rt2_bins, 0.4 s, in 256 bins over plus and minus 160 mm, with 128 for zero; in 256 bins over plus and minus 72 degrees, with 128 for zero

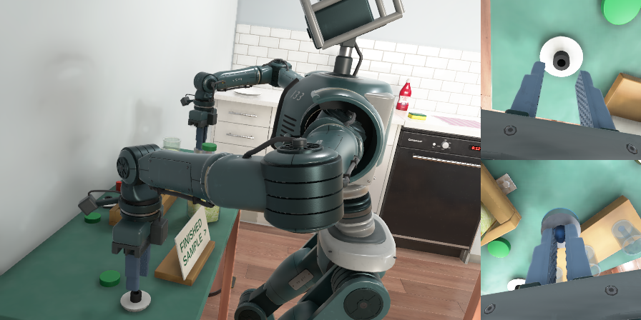R 405 -309 111, -1 0 -100, -27 -96 0, 11. L 355 368 59, 0 0 -100, -1 -100 0, 34. Base. Camera 145 936 485, 9 -95 -31, -98 -13 11

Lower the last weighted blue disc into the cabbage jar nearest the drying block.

0 151 169 181 129 127 128 240 128 128 128 128 128 128 177 128 128 128
